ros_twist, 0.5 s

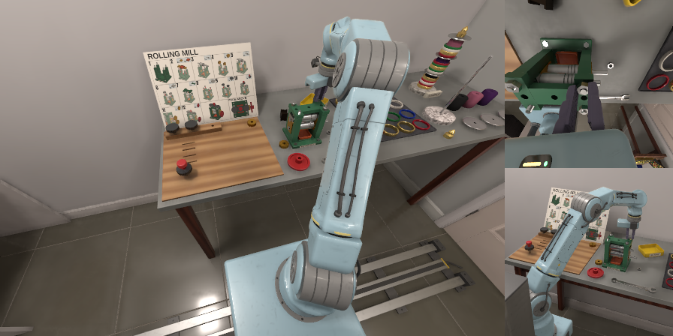R 596 -249 162, 0 1 -100, 24 -97 0, 16. Base. Camera 14 166 558, 61 -16 -78, -25 -97 0

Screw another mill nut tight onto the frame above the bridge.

twist: {linear: {x: -0.013, y: 0.005, z: -0.001}, angular: {x: 0.00, y: 0.00, z: -1.83}}
gripper: {position: 0.000}
cmd_vel: {linear: {x: 0.000, y: 0.000}, angular: {z: 0.000}}
